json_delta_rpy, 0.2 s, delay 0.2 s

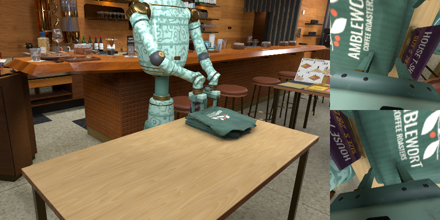R 332 7 91, 1 7 -100, 100 1 1, 60. L 328 139 90, -1 -8 -100, -100 0 1, 60. Base. Camera 1349 -1267 597, -69 66 -30, 69 72 3

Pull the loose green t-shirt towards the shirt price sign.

{"left": {"position": {"x": 0.0, "y": -0.3, "z": -0.4}}}
